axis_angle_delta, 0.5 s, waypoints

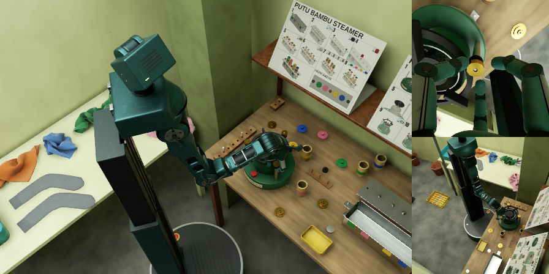R 458 51 201, 0 0 -100, -75 -66 0, 40, tips 0 -29 152, 24 14 152, -24 14 152. Base. Camera 111 -838 1648, 5 61 -79, 97 -22 -11

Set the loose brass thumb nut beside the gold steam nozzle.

position: 0.6 0.6 -0.1; rotation: 0.96 -0.27 -0.09 0.2; gripper: 4.0; thumb: 0.0 0.0 0.1; index: 0.0 0.0 0.0; middle: 0.1 0.0 0.0
base: 0.0 0.0 0.0
